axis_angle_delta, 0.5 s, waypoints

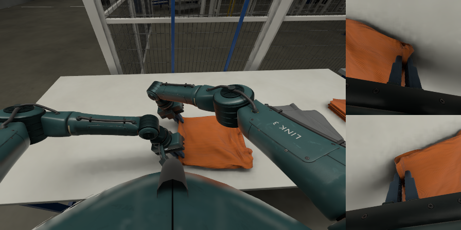R 526 -37 828, -2 -48 -87, -4 -87 48, 8. L 347 -30 830, -3 -49 -87, 5 87 -49, 8. Base. Head 0 48. Camera 108 0 1338, 67 0 -74, 0 -100 0

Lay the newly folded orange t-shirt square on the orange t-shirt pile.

right position: 0.0 -0.9 3.4; rotation: 1.00 -0.05 -0.05 2.6; gripper: 0.5
left position: 0.0 -0.9 3.3; rotation: 1.00 -0.02 0.00 2.6; gripper: 0.7
base: 0.0 0.0 0.0
head: -0.1 0.0
